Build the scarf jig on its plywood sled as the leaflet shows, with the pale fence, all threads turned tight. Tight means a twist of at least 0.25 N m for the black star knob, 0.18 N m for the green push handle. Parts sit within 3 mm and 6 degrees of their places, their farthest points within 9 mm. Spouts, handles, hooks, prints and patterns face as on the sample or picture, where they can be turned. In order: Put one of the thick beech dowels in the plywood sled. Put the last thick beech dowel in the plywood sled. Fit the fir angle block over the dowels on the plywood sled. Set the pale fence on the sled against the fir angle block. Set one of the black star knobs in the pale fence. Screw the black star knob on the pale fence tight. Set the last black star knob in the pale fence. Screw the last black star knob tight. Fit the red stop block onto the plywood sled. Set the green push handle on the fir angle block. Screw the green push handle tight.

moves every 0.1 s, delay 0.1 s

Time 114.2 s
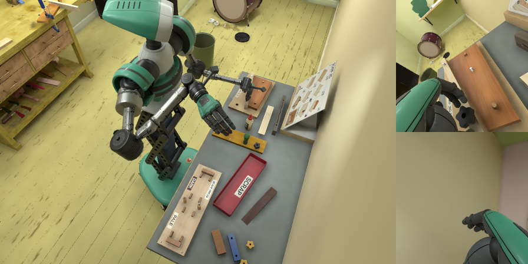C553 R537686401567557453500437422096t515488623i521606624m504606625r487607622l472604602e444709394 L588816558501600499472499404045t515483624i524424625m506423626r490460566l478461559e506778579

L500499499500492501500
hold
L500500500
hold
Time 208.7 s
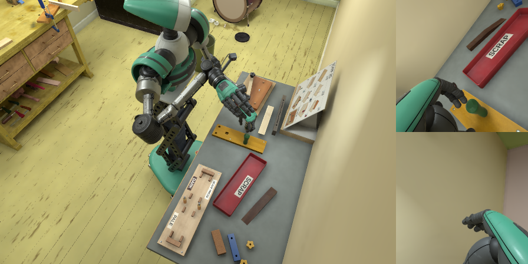C553 R555686419567557453499437422096t515488623i521606624m504606625r487607622l472604602e462709412 L576804487498600500436499577043t516482624i524424625m507424626r490459566l479461559e530776584

L507514489499492499500e513493495
L502513498e505497502
hold
hold
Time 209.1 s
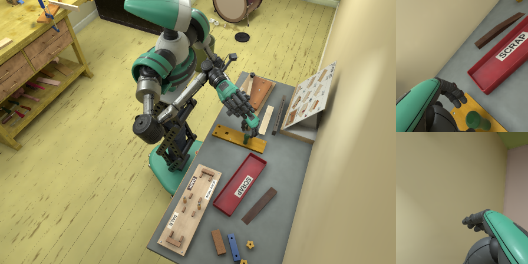C553 R555686419567557453500437422096t515488623i521606624m504606625r487607622l472604602e462709412 L578808482499600500429499570043t516482624i524424625m507424626r490459566l479461559e537773580

L499500501500500500500
L500502500
L500508500e505498503
L500514500e508496505
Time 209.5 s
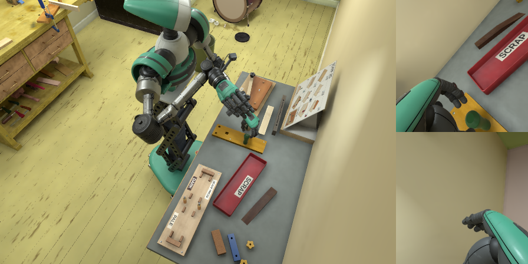C553 R555686419567557453500437422096t515488623i521606624m504606625r487607622l472604602e462709412 L578809482499600499429500570043t516482624i524424625m507424626r490459566l479461559e537773580

L500517501e505498505
L499516502
L499510501500499500500
hold
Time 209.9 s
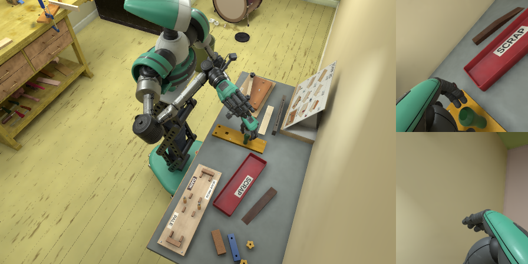C553 R555686420567557453500437422096t515488623i521606624m504606625r487607622l472604602e462709412 L578815482499600499429500570043t516482624i524424625m507424626r490459566l479461559e538772582

hold
hold
Lt499497500i500503500m500504500
Lt499492500i500509500m500509500
Lt500489500i500512500m500513500
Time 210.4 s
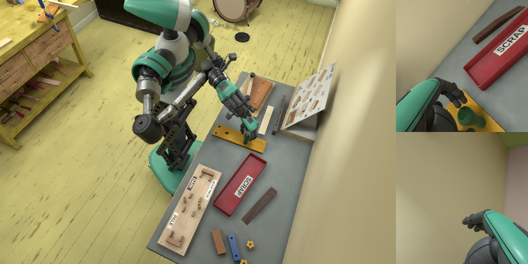C553 R555686419567557453500437422096t515488623i521606624m504606625r487607622l472604602e462709412 L578816482499600499428500570042t515482624i524425625m507425626r490459566l479461559e538772582

Lt500489500i500512500m500512500
Lt500498500i500501500m500502499
Lt501494498i499502499m499503498r500500499
Lt501486496i499504498m499505497r500500497l500500498
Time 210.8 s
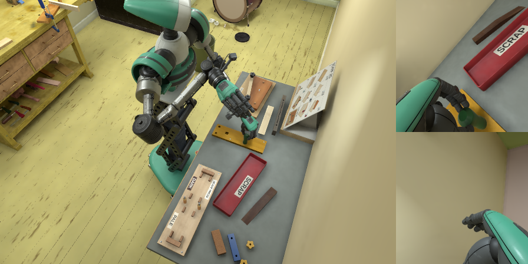C553 R555686419567557453500437422096t515488623i521606624m504606625r487607622l472604602e462709412 L578815482499600499428500570028t515477625i524434626m507434627r490459566l479461559e538772582

Lt502482495i499508497m499508496l501500497
Lr500500497
Lt501483496i499509498m500510497r500500497l501499497
hold
